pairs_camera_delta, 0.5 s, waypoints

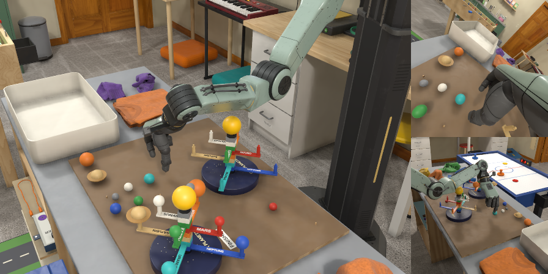R -134 62 1222, 0 85 53, -53 -45 72, 38, tips 19 17 149, 20 96 150, 8 52 89, -13 49 79. Base. Camera 1543, 0 -85 -53

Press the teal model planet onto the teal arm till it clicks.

position x=+0 y=+7 z=+4 grip=+1 thumb thumb_x=+0 thumb_y=+0 thumb_z=+0 index index_x=+0 index_y=+0 index_z=+0 middle middle_x=+0 middle_y=+0 middle_z=+0 ring ring_x=+0 ring_y=+0 ring_z=-1 | base forward=+0 left=+0 turn_left=+0.0
